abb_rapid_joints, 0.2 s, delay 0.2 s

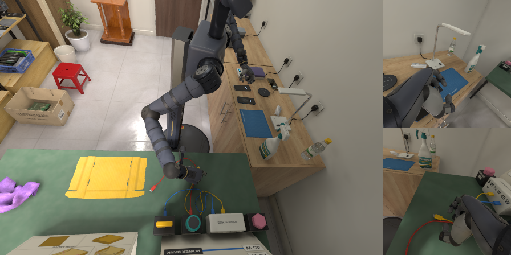R joints -51 19 64 102 96 -81 -42, 137 -500 41, 3 45 -89, 100 -5 1, 15, tips 17 25 106, 17 68 108, 6 43 74, -10 40 66, -21 39 59. L joints 58 94 -99 139 -137 4 -101, 327 180 160, -9 -76 -64, -99 11 0, 13, tips 18 -27 106, 17 -67 107, 6 -44 74, -10 -40 66, -21 -39 60. Torso joints 775. Base. Camera 86 -864 917, -3 59 -81, 96 23 13
T_ROB_R: MoveAbsJ [-50.8,19.2,64.4,102.2,96.4,-80.8,-42.2], vmax, fine, tool0;
T_ROB_R: g_MoveTo 15.3;
T_ROB_R: Set_thumb [17.1,25.5,106.1];
T_ROB_R: Set_index [17.3,68.4,107.7];
T_ROB_R: Set_middle [6.4,43.2,73.8];
T_ROB_R: Set_ring [-9.7,39.7,65.8];
T_ROB_R: Set_little [-21.5,39.0,59.3];
T_ROB_L: MoveAbsJ [57.8,94.1,-99.0,139.4,-137.4,3.7,-100.9], vmax, fine, tool0;
T_ROB_L: g_MoveTo 13.2;
T_ROB_L: Set_thumb [17.5,-27.3,106.5];
T_ROB_L: Set_index [17.3,-66.9,107.5];
T_ROB_L: Set_middle [6.3,-43.9,74.4];
T_ROB_L: Set_ring [-9.9,-40.3,66.1];
T_ROB_L: Set_little [-21.5,-38.7,59.7];
Set_torso [775.2];
Set_base [0.0,0.0,0.0];

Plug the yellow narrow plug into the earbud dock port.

T_ROB_R: MoveAbsJ [-49.5,17.8,61.1,103.5,94.2,-79.3,-42.8], vmax, fine, tool0;
T_ROB_R: g_MoveTo 15.1;
T_ROB_R: Set_middle [6.4,43.2,73.6];
T_ROB_R: Set_ring [-9.8,39.8,65.1];
T_ROB_R: Set_little [-21.4,39.1,59.2];
T_ROB_L: g_MoveTo 13.1;
T_ROB_L: Set_thumb [17.5,-27.0,106.4];
T_ROB_L: Set_index [17.2,-66.7,107.5];
T_ROB_L: Set_middle [6.3,-43.9,74.6];
T_ROB_L: Set_ring [-10.0,-40.6,65.4];
T_ROB_L: Set_little [-21.1,-38.7,59.1];
Set_base [0.1,0.0,0.0];
